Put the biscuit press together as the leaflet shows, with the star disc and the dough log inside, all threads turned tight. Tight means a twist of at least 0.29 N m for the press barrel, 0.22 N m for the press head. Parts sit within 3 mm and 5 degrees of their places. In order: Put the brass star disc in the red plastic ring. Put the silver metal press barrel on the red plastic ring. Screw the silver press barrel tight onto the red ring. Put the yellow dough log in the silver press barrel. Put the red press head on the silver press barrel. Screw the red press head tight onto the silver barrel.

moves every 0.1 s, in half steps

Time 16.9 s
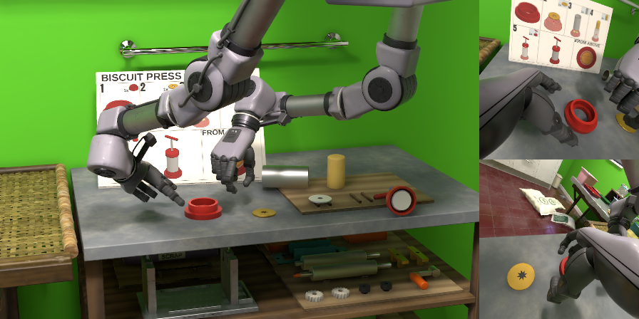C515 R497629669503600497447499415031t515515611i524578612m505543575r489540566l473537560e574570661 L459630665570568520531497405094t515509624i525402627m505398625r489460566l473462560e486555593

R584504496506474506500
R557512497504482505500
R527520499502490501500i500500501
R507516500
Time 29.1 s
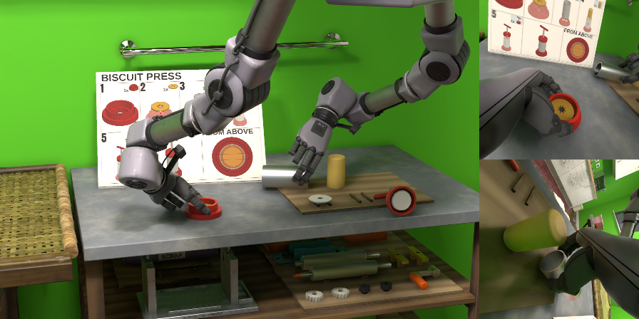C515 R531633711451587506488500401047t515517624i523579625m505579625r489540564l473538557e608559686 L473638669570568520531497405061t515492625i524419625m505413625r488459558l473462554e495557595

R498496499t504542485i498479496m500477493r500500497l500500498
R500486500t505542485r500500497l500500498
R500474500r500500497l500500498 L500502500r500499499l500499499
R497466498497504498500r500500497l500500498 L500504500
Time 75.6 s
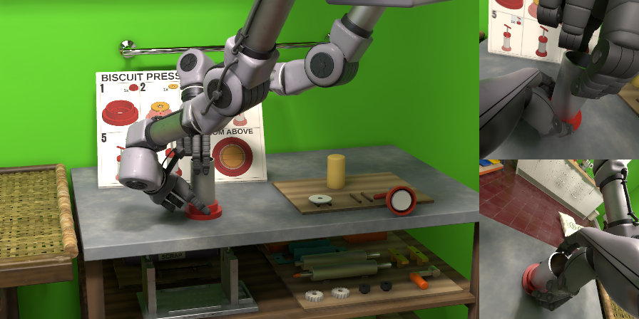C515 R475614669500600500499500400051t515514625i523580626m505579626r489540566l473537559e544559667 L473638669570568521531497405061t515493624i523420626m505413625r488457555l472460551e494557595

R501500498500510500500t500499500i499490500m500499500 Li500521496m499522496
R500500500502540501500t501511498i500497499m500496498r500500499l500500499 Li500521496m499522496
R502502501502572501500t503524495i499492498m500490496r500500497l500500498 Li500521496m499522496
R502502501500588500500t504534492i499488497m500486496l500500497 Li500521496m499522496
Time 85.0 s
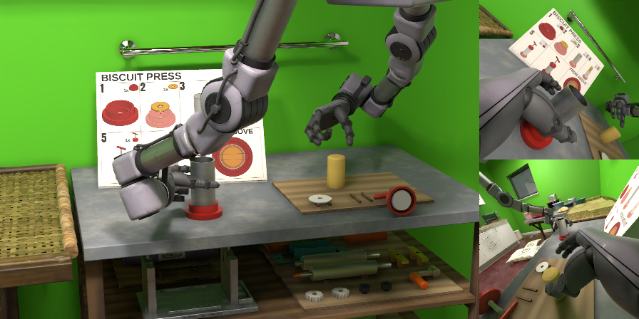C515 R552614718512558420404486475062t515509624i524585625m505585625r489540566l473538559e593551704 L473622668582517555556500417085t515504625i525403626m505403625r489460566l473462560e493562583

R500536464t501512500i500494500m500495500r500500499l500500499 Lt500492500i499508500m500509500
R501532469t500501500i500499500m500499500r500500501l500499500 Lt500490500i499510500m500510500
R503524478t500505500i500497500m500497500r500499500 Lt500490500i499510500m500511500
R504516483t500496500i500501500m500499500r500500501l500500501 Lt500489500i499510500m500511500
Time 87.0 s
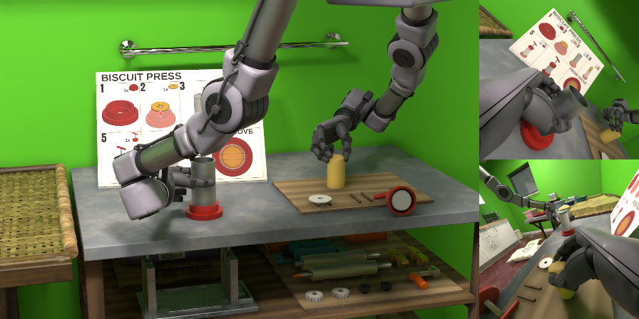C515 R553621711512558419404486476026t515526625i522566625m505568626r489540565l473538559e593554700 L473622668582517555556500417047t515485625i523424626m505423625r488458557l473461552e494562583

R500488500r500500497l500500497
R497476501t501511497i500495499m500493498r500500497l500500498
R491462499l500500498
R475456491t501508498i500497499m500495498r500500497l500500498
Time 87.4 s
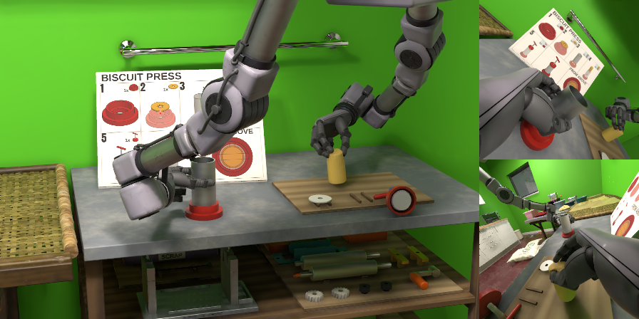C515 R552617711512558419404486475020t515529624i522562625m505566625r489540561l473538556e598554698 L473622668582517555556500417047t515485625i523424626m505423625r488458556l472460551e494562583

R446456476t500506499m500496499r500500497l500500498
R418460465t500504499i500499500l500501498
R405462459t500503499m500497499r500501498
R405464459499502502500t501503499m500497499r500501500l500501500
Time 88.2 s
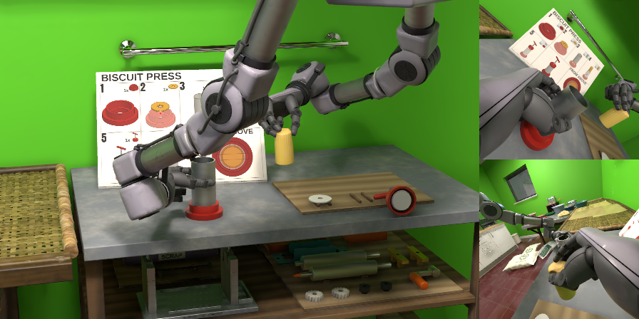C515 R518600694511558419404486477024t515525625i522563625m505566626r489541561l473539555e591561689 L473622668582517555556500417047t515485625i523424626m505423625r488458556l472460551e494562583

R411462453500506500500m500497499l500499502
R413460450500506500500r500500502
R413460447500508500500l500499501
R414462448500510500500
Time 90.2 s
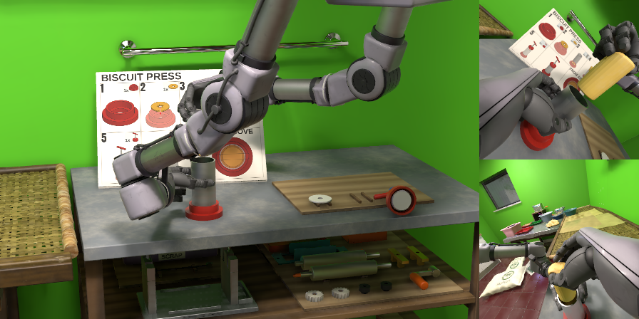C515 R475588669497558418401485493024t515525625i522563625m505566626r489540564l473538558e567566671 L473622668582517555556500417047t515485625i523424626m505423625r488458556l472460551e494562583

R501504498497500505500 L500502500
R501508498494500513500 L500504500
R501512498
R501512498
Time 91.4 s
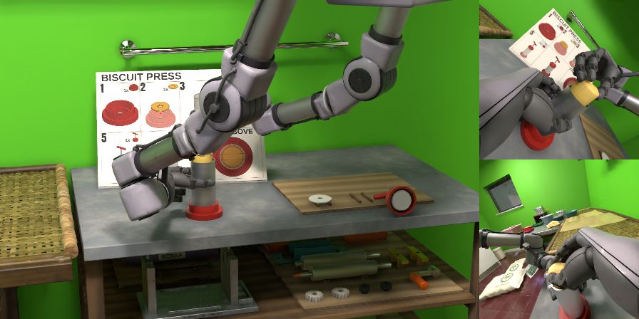C515 R475604669494555417402480493024t515525625i522563625m505566626r489540564l473538558e565566671 L473622668582517555556501417047t515485625i523424626m505423625r488458556l472460551e493562583

R501514503
hold
R502500501500500500500
hold
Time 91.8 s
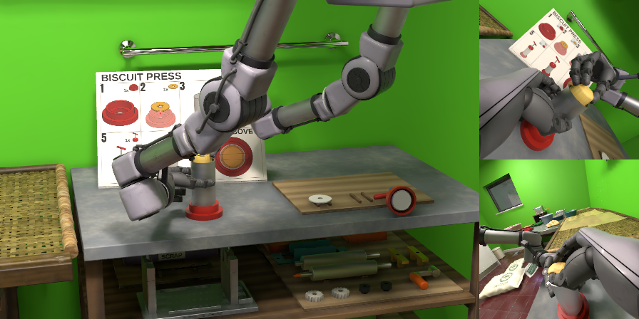C515 R475606669494555417402480493024t515525625i522563625m505566626r489540564l473538558e564566671 L473622668582517555556501417047t515485625i523424626m505423625r488458556l472460551e493562583

hold
hold
hold
R500500500
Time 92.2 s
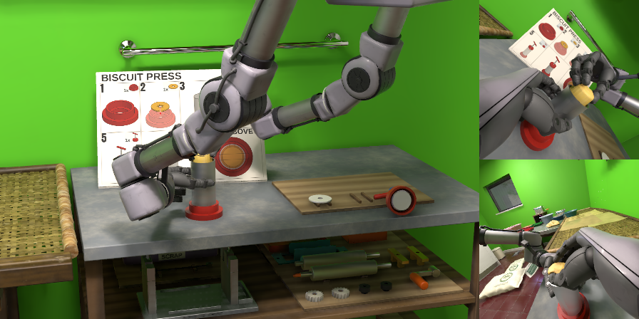C515 R475606669494555417402479493024t515525625i522563625m505566626r489540564l473538558e564566671 L473622668582517555556501417047t515485625i523424626m505423625r488458556l472460551e493562583

hold
hold
hold
hold
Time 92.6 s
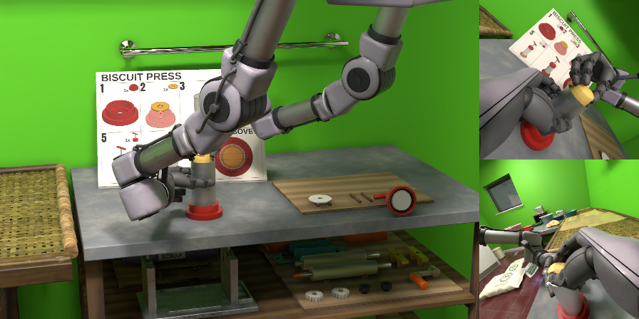C515 R475606669494555417402480493024t515525625i522563625m505566626r489540564l473538558e564566671 L473622668582517555556501417047t515485625i523424626m505423625r488458556l472460551e493562583

R500500500500498500500t500502499i500502500m500499499
R500498500t500493501i501512502m500509501r500500501l500500501
R497498501500498500500t500480500i502525501m500522500
R499496502500498500500t500475499i503529499m500526499r500500502l500500501 Lt504454484i498526493m500525492r500499500
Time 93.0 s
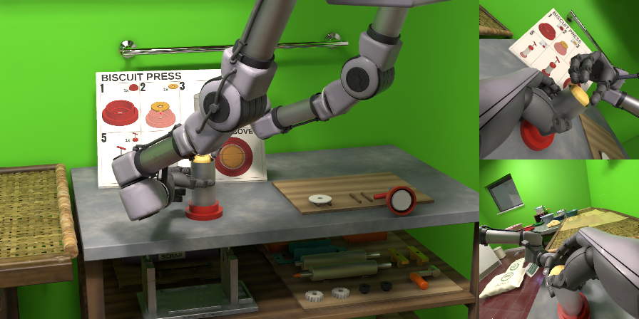C515 R475606669495555417402480492042t515518626i523575627m505576627r489540565l473538559e563566671 L473622668582517555556501417047t515485625i523424626m505423625r488458556l472460551e493562583

R500484500500500500500
R506472502500502500500i501510499
R537482503503502499500m500503500
R569500505506502499500
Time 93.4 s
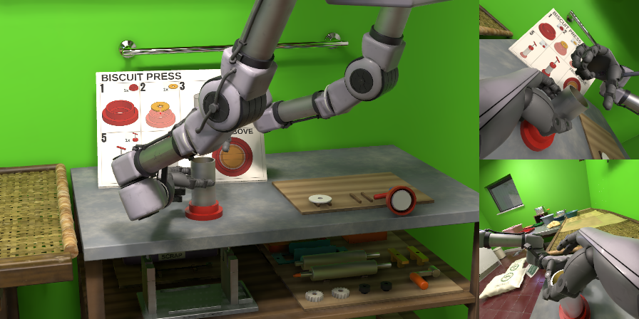C515 R477602669495556417402480493081t515499624i525596625m505595625r489540566l473538559e568567671 L473622668582517555556501417047t515486625i523424626m505424625r488457556l472460551e493562583

R593514504507502497500
R602522505508500496500
R604524507508498496500
R604522507507498497500
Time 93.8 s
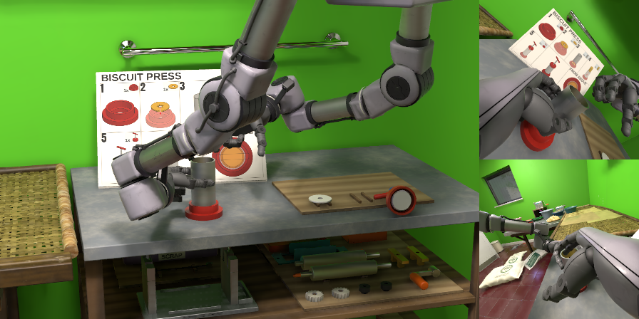C515 R497606671496561421402483492082t515498624i525595626m505596625r489540566l473538559e587569669 L473622668582517555556501417047t515486625i523424626m505424625r488457556l472460551e493562583

R605520505507500497500
R603520504507500497500
R602520503508498496500
R603520504508498496500
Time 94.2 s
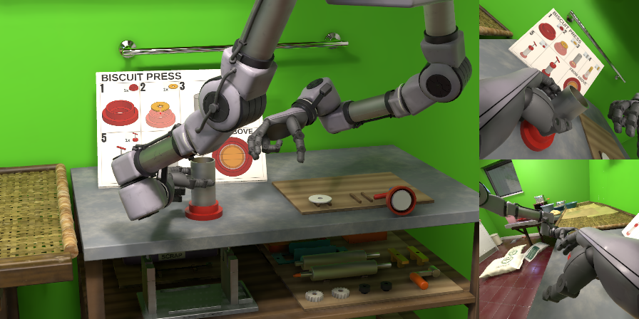C515 R519610672497565424402485491082t515498624i525595626m505596625r489540566l473538559e607565670 L473622668582517555556501417047t515486625i523424626m505424625r488457556l472460551e493562583

R602516503508498496500
R603516501508498496500
R605516500508498496500
R605516500508498496500
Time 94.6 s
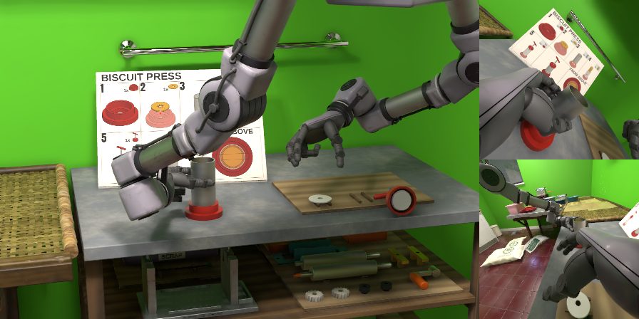C515 R541614672500570429401489489082t515498624i525595626m505596625r489540566l473538559e626557671 L473622668582517555556501417047t515486625i523424626m505424625r488457556l472460551e493562583

R601516500509498494500
R601516500507498493500
R605514500509498494500
R603514501509498494500
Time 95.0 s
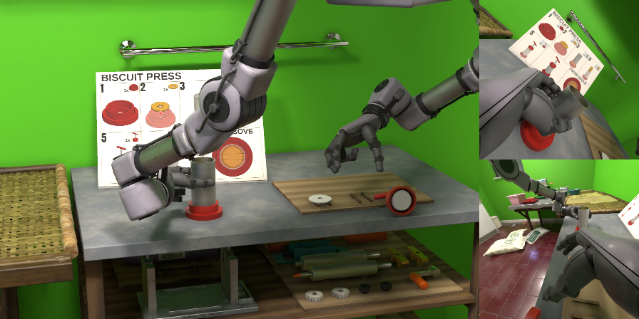C515 R563617672504574433401494487082t515498624i525595626m505596625r489540566l473538559e641545673 L473622668582517555556501417047t515486625i523424626m505424625r488457556l472460551e493562583

R604514499510498492500
R598514498510500492500
R568520495509500494500
R537524491
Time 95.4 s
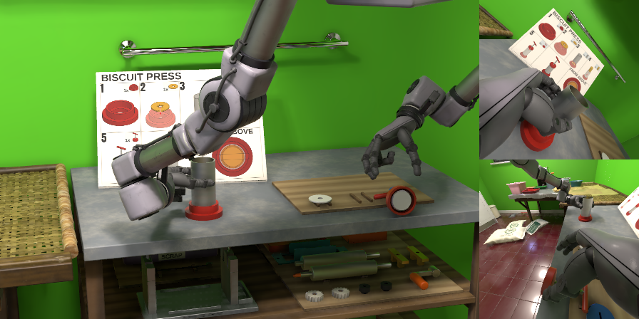C515 R582620672508578438401500487082t515498624i525595626m505595625r489540566l473538559e651533675 L473622668582517555556501417047t515486625i523424626m505424625r488457556l472460551e493562583

R512516493
R504506498
hold
hold
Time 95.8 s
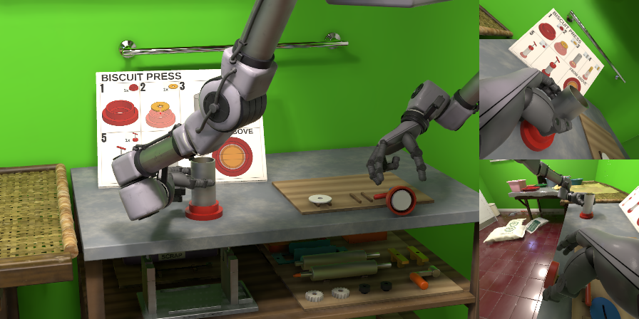C515 R584622671508579439401500487082t515498624i525595626m505595625r489540566l473538559e651534674 L473622668582517555556501417047t515486625i523424626m505424625r488457556l472460551e493562583

R497520491503498499500t500503500i500499500m500498500
R494538484t500502500i500501500m500499500
R494544479500498500500t500507501i500498500m500497500r500500499
R501538484t500501500i500499500m500499500
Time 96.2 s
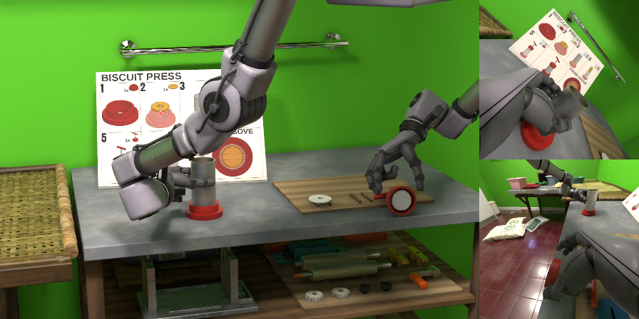C515 R583629669509579439401500486079t515501624i525595626m505594625r489540566l473538559e648539669 L473622668582517555556501417047t515486625i523424626m505424625r488457556l472460551e493562583

R502530489t500501500i500501500
R503520492t500498500i500498500m500499500
Rr500500501
hold
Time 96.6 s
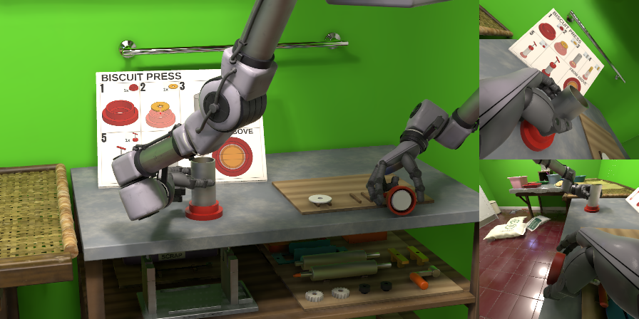C515 R583633667509579439401500485077t515501625i525593626m505593625r489540566l473538559e646543666 L473622668582517555556501417047t515486625i523424626m505424625r488457556l472460551e493562583

R500500500
hold
Ri500499500m500498500
Rt500504500i500496500m500495500
Rt500507500i499492500m500492500
Rt500510500i499490500m500490500
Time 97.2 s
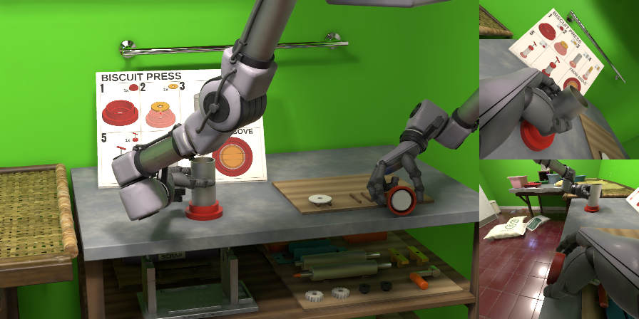C515 R583633667509579440401500485069t515504625i524588626m505588625r489540566l473538559e646543666 L473622668582517555556501417047t515486625i523424626m505424625r488457556l472460551e493562583

Rt500510500i499489500m500489500
Rt501500500i499489500m500496500
Rt501506500i500499500r500500499
Rt502521498i500495499m500493498r500500497l500500498
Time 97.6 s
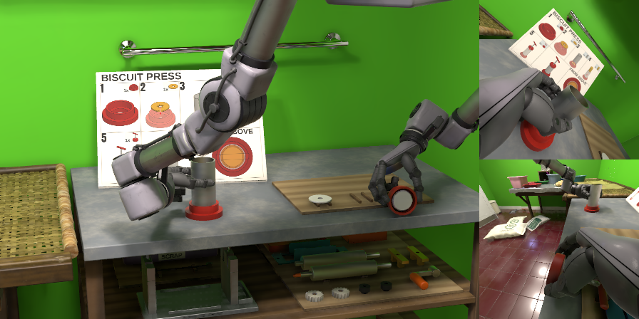C515 R583633667509579440401500485061t515505625i524581626m505582626r489540566l473538559e646543666 L473622668582517555556501417047t515486625i523424626m505424625r488457556l472460551e493562583

Rt502536494i499489498m500487496
Rt502536493i499485498m500484496r500500497l500500497
R500498500t502536492i499481497m500480495r500500497
R500486500l500500498
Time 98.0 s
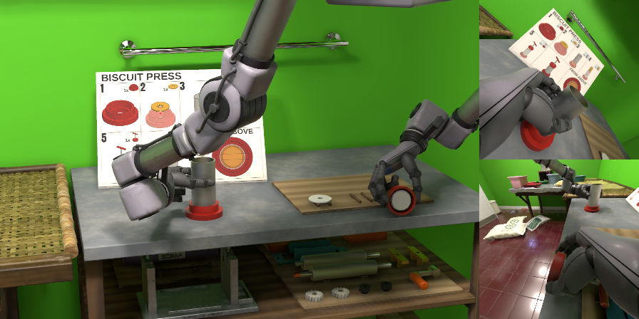C515 R583633667509579440401500485057t514510624i524582625m505583625r489541562l473538556e646543666 L473622668582517555556501417047t515486625i523424626m505424625r488457556l472460551e493562583

R500474500r500500497l500500498
R493464500504496505500r500500497l500500498
R483464501507492512500
R467472502511486519500t504536492r500501497l500501498
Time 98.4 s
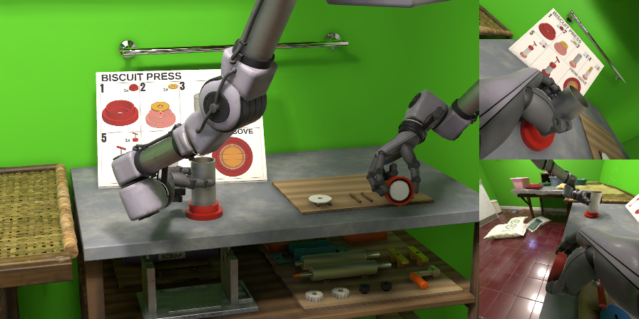C515 R581627667508581442402497483057t514510624i524582625m505583625r488541559l473538554e649538669 L473622668582517555556501417047t515486625i523424626m505424625r488457556l472460551e493562583

R455482499514482526500
R446486498514480529500
R442488500516478530500i499485498m500479495r500501499l500501498
R441486502517478528500t502533492i500497500m500475493
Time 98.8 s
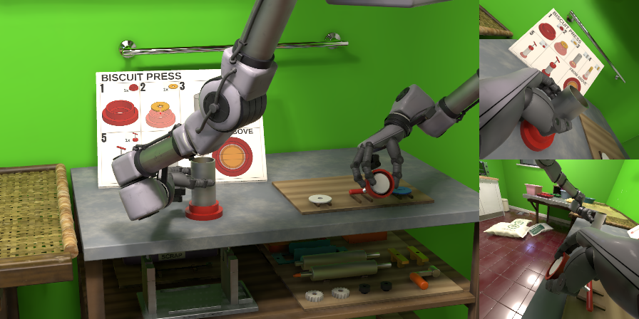C515 R571624668499588452407481468049t516513624i523569624m505585626r488542557l473539552e646542668 L473622668582517555556501417047t515486625i523424626m505424625r488457556l472460551e493562583

R440484501517478528500
R440484501516480530500
R440484501516480530500
R438484502518480531500
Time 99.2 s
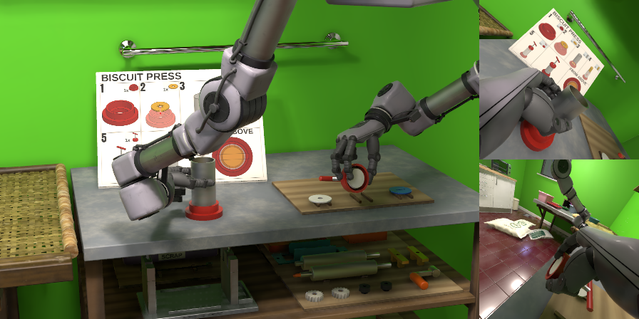C515 R557621668487591462419468451049t516514624i523570624m505586626r488542556l472539551e641548667 L473622668582517555556501417047t515486625i523424626m505424625r488457556l472460551e493562583

R437482501519480529500
R437482501519480529500t500532493m500473493r500501499l500501500
R437482501519480529500
R438482502517482528500
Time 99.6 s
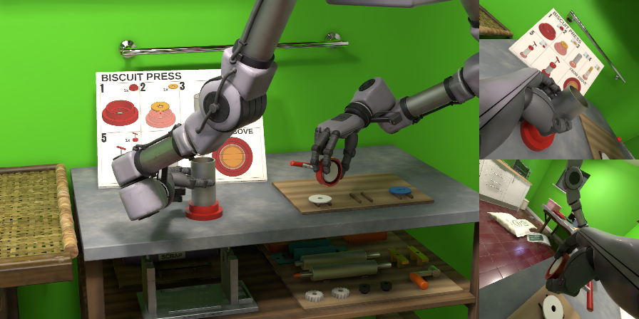C515 R544617669472592472435460435049t515514624i523570624m505586626r488543555l472540551e633554666 L473622668582517555556501417047t515486625i523424626m505424625r488457556l472460551e493562583

R438482502517480528500
R437482501517480528500
R434482502519480529500
R437482501519480529500
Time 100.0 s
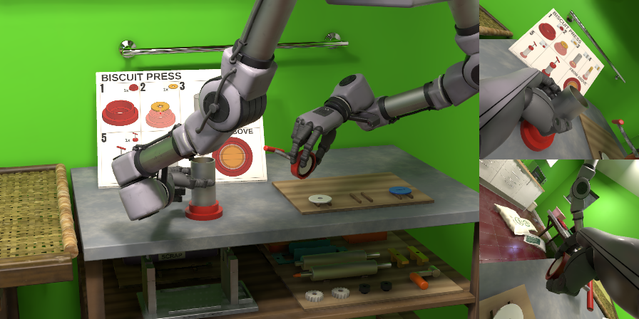C515 R530614670457588478454458422049t515514624i523570624m505586626r488543555l472540551e624560665 L473622668582517555556501417047t515486625i523424626m505424625r488457556l472460551e493562583

R436482503519480529500
R437482501519480529500
R435480500519480529500t500532492i501499500
R435482500520480528500
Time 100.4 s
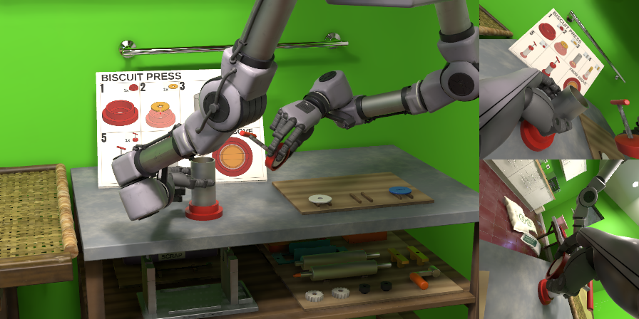C515 R516609670442579483475462411049t515514624i523570624m505586626r488543555l472540551e613565664 L473622668582517555556501417047t515486625i523424626m505424625r488457556l472460551e493562583

R432482501520480528500
R431482500519480529500
R433484499517480528500
R432486498520480528500
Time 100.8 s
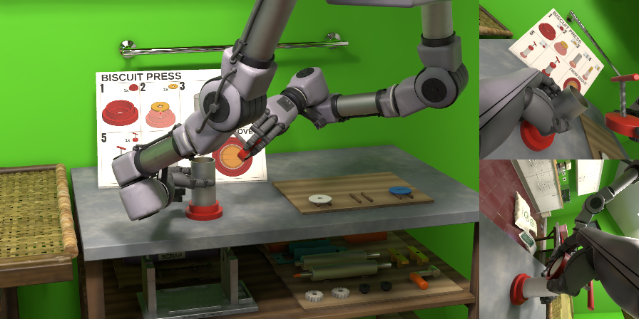C515 R501606671429568484496472404050t514514624i523571624m505586626r488543555l472540551e599569663 L473622668582517555556501417047t515486625i523424626m505424625r488457556l472460551e493562583

R430488497520480528500
R430490494518480527500
R428492496520480528500
R431494495521480526500
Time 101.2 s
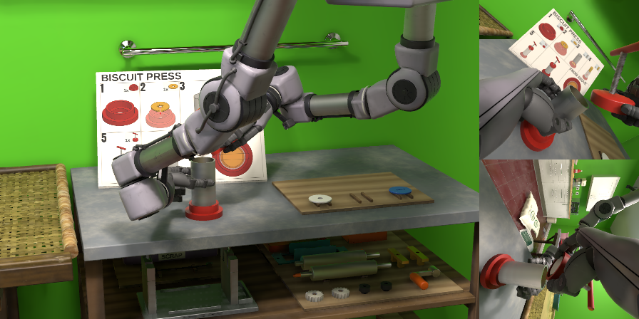C515 R485603670419555481514488402050t514514624i523571624m505586626r488543555l472540551e585570663 L473622668582517555556501417047t515486625i523424626m505424625r488457556l472460551e493562583

R436498496519480525500
R459510497512488515500
R485522497506496506500
R498518499
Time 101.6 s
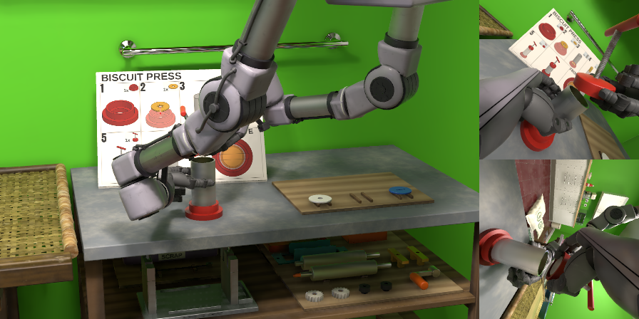C515 R476604669414547478525500403050t514514624i523571624m505586626r488543555l472540551e575570664 L473622668582517555556501417047t515486625i523424626m505424625r488457556l472460551e493562583

hold
R500500500
R501500498500500500500
R501502498501500503500
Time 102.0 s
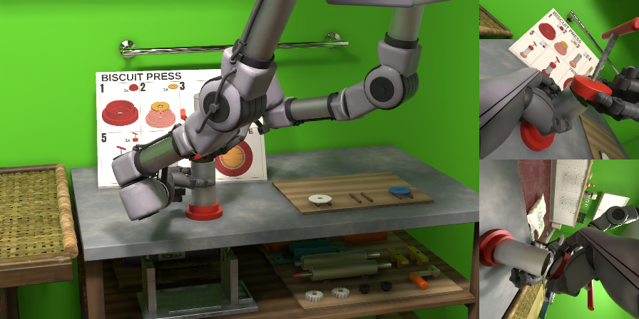C515 R476605669414547478524500403050t514514624i523571624m505586626r488543555l472540551e575570663 L473622668582517555556501417047t515486625i523424626m505424625r488457556l472460551e493562583

R502504501504498512500i501499500m500473492
R504510501507498522500
R504512501508498527500i501499500
R504512501509496530500t501531493i501498500m500472492
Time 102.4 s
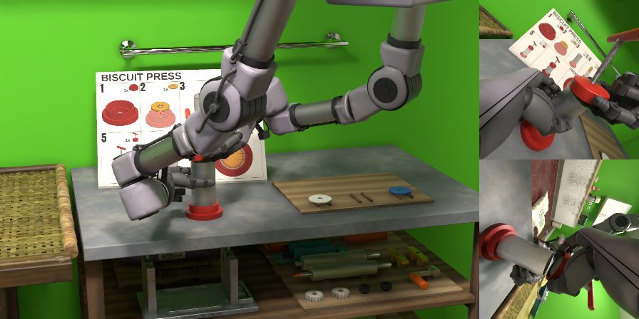C515 R476607669409536479525507404050t514514624i523572624m505586626r488543555l472540551e577570662 L473622668582517555556501417047t515486625i523424626m505424625r488457556l472460551e493562583

R502510501510496528500i501498500
R503512502509498526500i501498500
R503514499511498517500i501498500
R502518501512498508500i501498500
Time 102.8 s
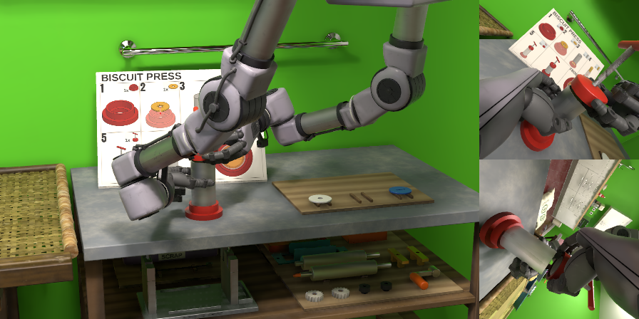C515 R476607669405520478526517405050t514514624i523571624m505586626r488543555l472540551e578570662 L473622668582517555556501417047t515486625i523424626m505424625r488457556l472460551e493562583

R499520504t503532493i499492499m500477495
R499520509
R498522511
R498522511505502496500
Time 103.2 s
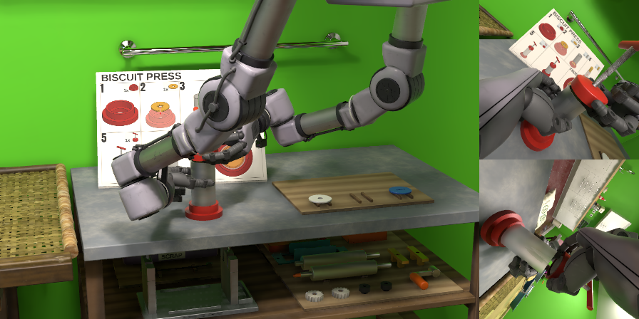C515 R476607669405519477527518405049t515516624i523572625m505588626r488543555l472540551e578570662 L473622668582517555556501417047t515486625i523424626m505424625r488457556l472460551e493562583

R499526509499504494500
R500528507492506494500
R499528504488506492500
R501528503488506492500
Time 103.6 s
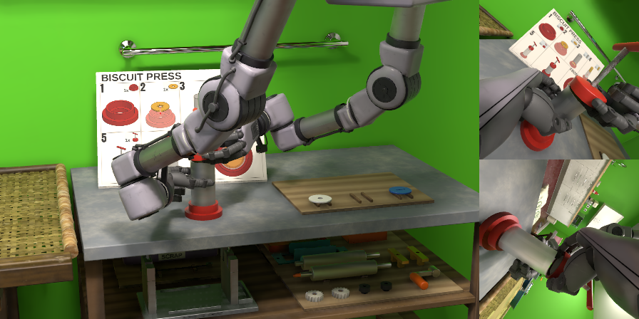C515 R476608670405518476526508404049t516516624i523572625m505588626r488543555l472540551e576570663 L473622668582517555556501417047t515486625i523424626m505424625r488457556l472460551e493562583

R500528500494508494500
R501528498503512495500
R502528494508522496500
R502528494508532496500
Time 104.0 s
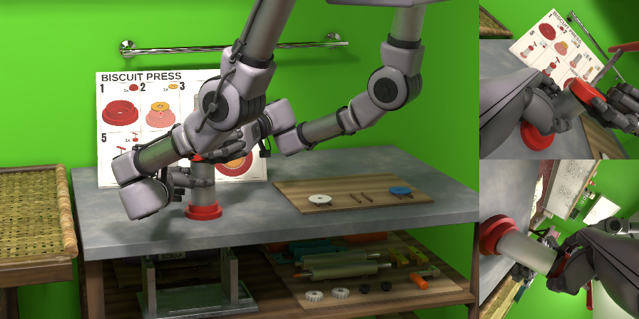C515 R476608670403518482519501402049t516516624i523571625m505588626r488543555l472540551e578570661 L473622668582517555556501417047t515486625i523424626m505424625r488457556l472460551e493562583

R503528492508538496500
R500528493511540495500
R498528496511528495500
R496528499
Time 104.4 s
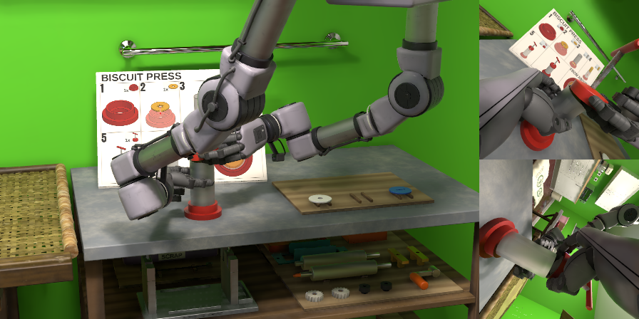C515 R477608669402519503497501400048t516516624i522569624m505588626r488543555l472540551e586571651 L473622668582517555556500417047t515485625i523424626m505423626r488457556l472460551e492561583

Li498527493m500526491
R494528501508506496500
hold
R496526502
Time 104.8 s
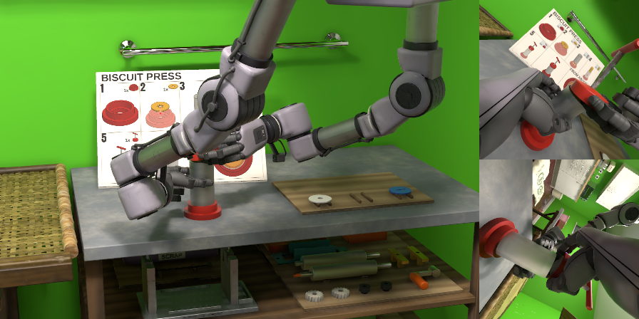C515 R477608669402519504496501400048t516516624i522569624m505588626r488543555l472540551e586571651 L473622668582517555556500417047t514485625i523424626m505423626r488457556l472460551e492562583

R496518502
R494510501509502497500
R492512504511492502500
R489516509512482511500
